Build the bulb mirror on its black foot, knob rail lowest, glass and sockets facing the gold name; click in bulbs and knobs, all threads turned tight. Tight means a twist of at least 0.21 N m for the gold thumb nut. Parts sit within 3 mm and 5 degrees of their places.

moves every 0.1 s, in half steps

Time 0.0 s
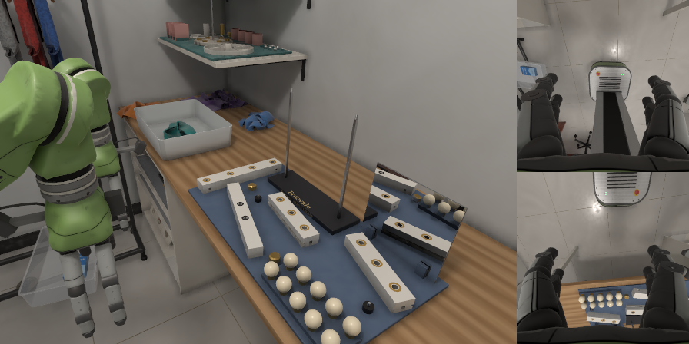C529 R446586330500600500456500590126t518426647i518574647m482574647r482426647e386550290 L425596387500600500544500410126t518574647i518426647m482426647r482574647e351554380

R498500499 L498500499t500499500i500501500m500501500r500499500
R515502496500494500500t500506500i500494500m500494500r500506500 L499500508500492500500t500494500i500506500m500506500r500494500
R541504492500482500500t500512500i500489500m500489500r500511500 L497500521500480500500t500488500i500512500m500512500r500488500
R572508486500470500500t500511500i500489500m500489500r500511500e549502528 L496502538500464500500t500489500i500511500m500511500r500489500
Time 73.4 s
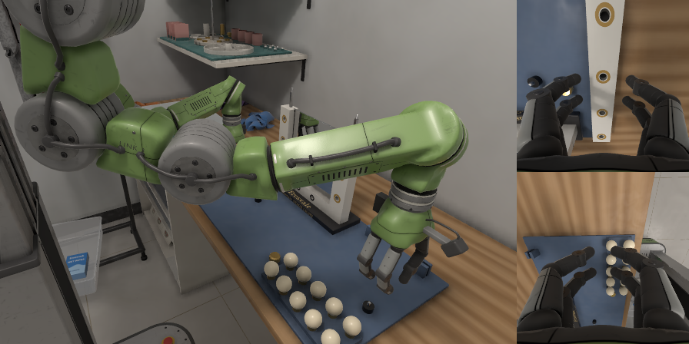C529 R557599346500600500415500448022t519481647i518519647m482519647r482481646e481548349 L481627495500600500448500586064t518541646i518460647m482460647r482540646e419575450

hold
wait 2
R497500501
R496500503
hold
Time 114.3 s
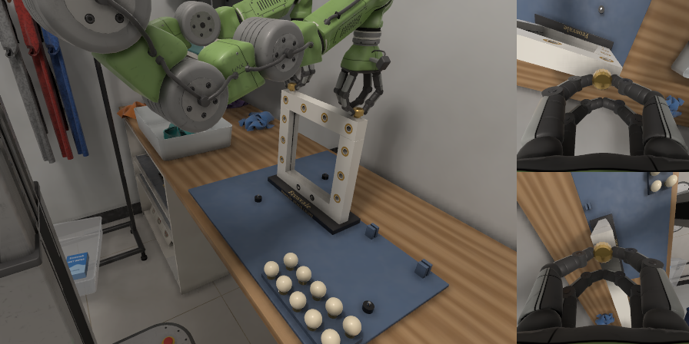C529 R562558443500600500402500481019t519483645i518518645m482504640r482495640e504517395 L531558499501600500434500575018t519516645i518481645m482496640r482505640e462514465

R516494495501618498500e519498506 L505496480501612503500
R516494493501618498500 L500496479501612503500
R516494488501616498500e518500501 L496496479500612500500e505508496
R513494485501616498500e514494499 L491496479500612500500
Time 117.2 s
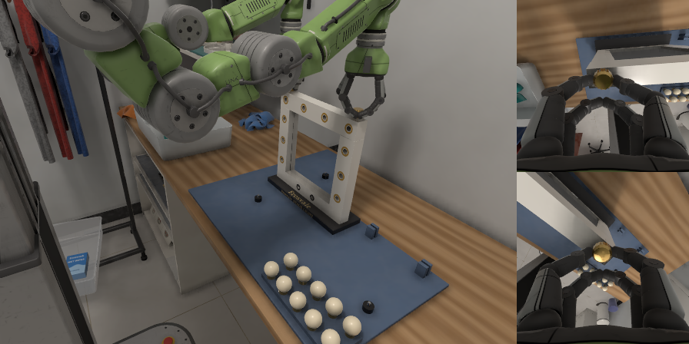C529 R562558434501600499596499473022t519480645i518519646m482506641r482494641e503522390 L523558494500600501543501410022t519519646i518481646m482494641r482507642e455516461

Ri500501500m500502500r500498500 Lt500500499i500499499m500498499r500502499
Rt500499500i500502500m500502500r500498500 Lt500501500i500498500m500498500r500502500
Rt500497500i500503500m500503500r500497500 Lt500505500i500495500m500489502r500510502
Lt500507501i500495501m500486504r500513504
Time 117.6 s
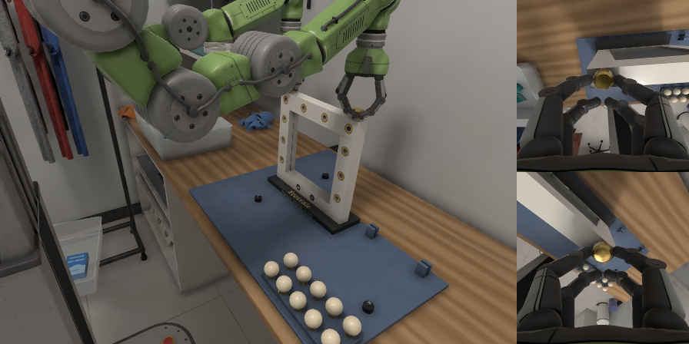C529 R561558434500600499596499473028t519477645i518522646m482509641r482490641e503522390 L523558494500600501544500410030t519523646i518477646m482487642r482513642e455516461

Rt500498500i500502500m500507502r500493502 Lt500505501i500497501m500487504r500513504
Ri500502500m500511503r500490503 Lt500501501m500491503
R499496497500482500500t499499501i500502501m500512504r500489504 L500498496500482500500t500499500m500495502r500505502
R509496496502436501500t499499501i500502501m500509503r500491503 L503498490500438500500m500497501
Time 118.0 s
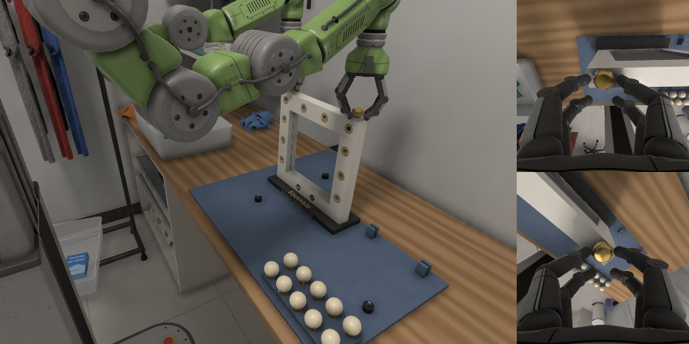C529 R562558434500600499599500484032t519476646i518524646m482520645r482480645e503522390 L524558493500600500554500416035t519526647i518475647m482476646r482524646e456516461

R516496495502398501500m500506502r500494502 L507498488500400500500
R516496500500386500500i500501500 L511498488499384497500r500501500
R513496505501384498500m500502501e509486505 L515498490499382497500e518506501
R511498509501382498500e505498503 L515498494500384500500e517492503
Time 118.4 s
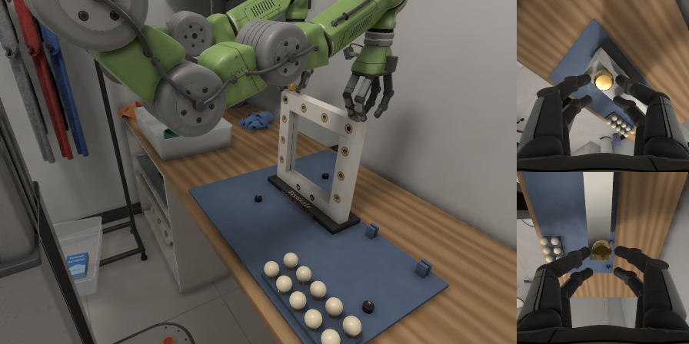C529 R566558435500600500577499564034t518475646i518525647m482525646r482476646e505518390 L527558491500600500599500485034t519525646i518475647m482475646r482525647e458519461

R508498511500382500500t500499500r500499500e509498505 L513498498500384500500e519490504
R504498514498384499500 L512498502500382500500e519496506
R502498517498384499500 L513498505498382499500e520500509
R497498517498382499500e504482509 L511498509501382498500e517496510
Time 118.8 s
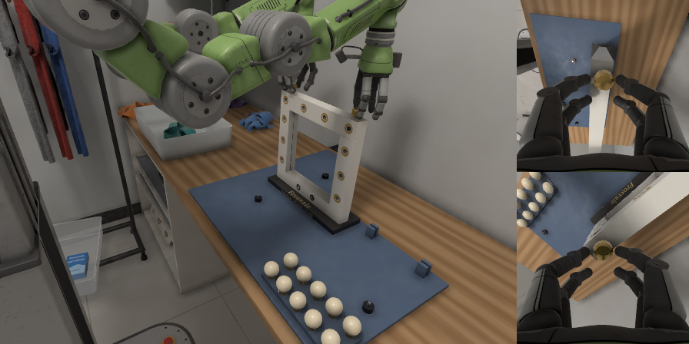C529 R567558438500600500500500600035t518474646i518525647m482525647r482475646e507514393 L530558492500600500575500566034t519525646i518475647m482475646r482525647e462518462

R494498515500382500500e505490512 L507498513501382498500e516496512
R490498513500384500500e503494511 L504498514500382500500e514498512
R489496512500384500500e500496509 L501498514498382499500e509496512
R482498511500382500500e498500508 L498498515501384498500e505496512
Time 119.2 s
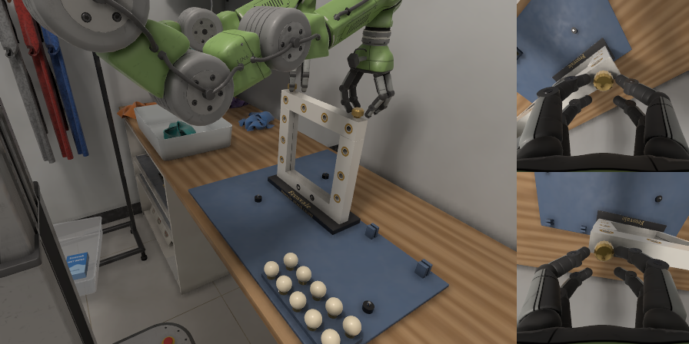C529 R566558442500600500423500564035t518474646i518525647m482525647r482475646e506513394 L532558496500600500497500600034t519525646i518475647m482475646r482525647e464517464

R480498507500382500500e493500505 L493498517501384498500e503500511
R480500503500384500500e490502501 L489498515500382500500e501502510
R480498498500384500500e493506501 L486498513498382499500e499502511
R480498495498382499500e491508500 L483498509500384500500e496502507
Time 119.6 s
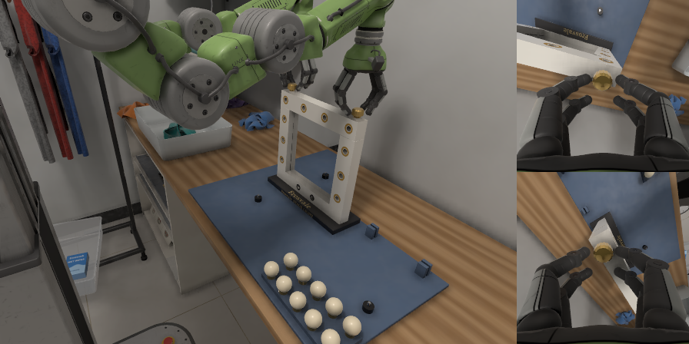C529 R562558443500600500402500482035t518474646i518525647m482525647r482475646e504514394 L530558499500600500421500562034t519525646i518475647m482475646r482525647e463517466

R482498492500382500500e492508498 L481498505500382500500e494504506
R481498489500382500500e491504492 L480496503501382498500
R484498484500382500500 L479500500500384500500
R486498483500382500500 L480498495500384500500
